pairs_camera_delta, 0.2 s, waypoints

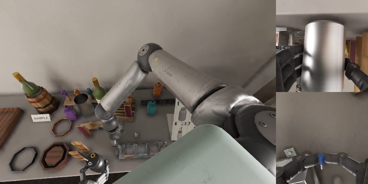R -127 279 731, 1 61 79, 11 -79 61, 7, tips 0 -15 129, 23 92 138, 0 10 130, -23 88 141. L -204 371 609, 12 -44 89, -99 -11 8, 67, tips 0 45 145, 23 -38 146, 0 -39 146, -23 -37 146. Base. Head -30 50. Camera 780, 0 -64 -77

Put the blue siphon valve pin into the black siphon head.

R: position x=+1 y=-8 z=-8 grip=-7 thumb thumb_x=+0 thumb_y=+3 thumb_z=-1 index index_x=+0 index_y=+0 index_z=+1 middle middle_x=+0 middle_y=-6 middle_z=-3 ring ring_x=+0 ring_y=+3 ring_z=-2 | L: position x=+0 y=+0 z=-1 grip=-15 thumb thumb_x=+0 thumb_y=-31 thumb_z=-5 index index_x=+0 index_y=+17 index_z=-3 middle middle_x=+0 middle_y=+17 middle_z=-2 ring ring_x=+0 ring_y=+15 ring_z=-2 | base forward=+0 left=+0 turn_left=+0.0
